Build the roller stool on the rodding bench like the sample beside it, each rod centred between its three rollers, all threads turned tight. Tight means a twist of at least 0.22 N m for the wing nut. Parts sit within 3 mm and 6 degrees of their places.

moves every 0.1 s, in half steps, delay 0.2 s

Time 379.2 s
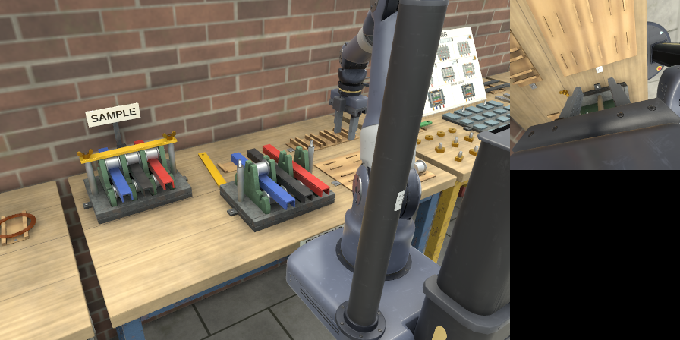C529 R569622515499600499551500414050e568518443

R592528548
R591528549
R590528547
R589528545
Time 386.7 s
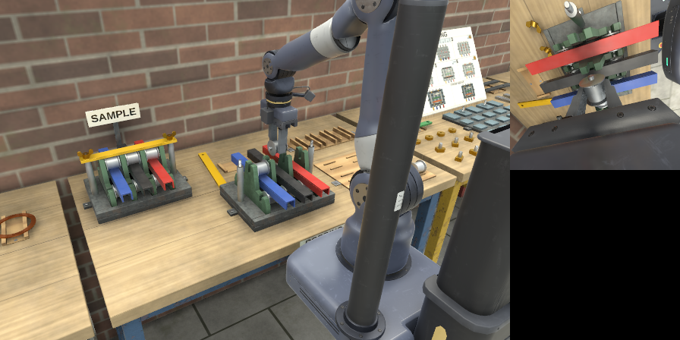C529 R515620488500600500551500414033e557515429

R502506499499502503500
R502512499
R503516501500500500500
R503520501
R502520499
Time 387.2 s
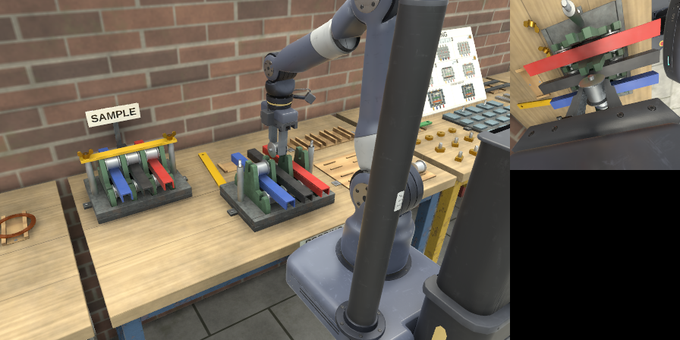C529 R515622488499600499550500413033e556516430

R500520500
R500520500
R502522499
R502524499
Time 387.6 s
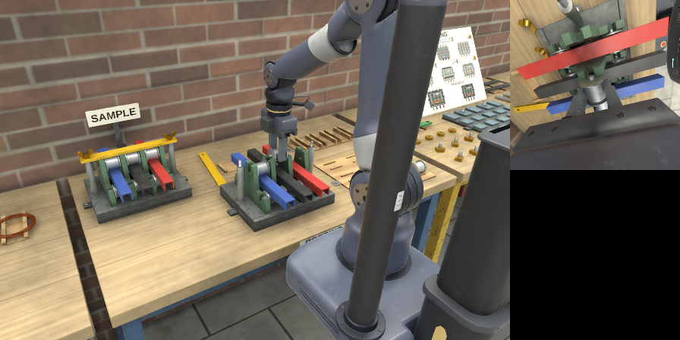C529 R515627488500600499550499413033e555516432

R502522499
R502516499
R502508499
hold
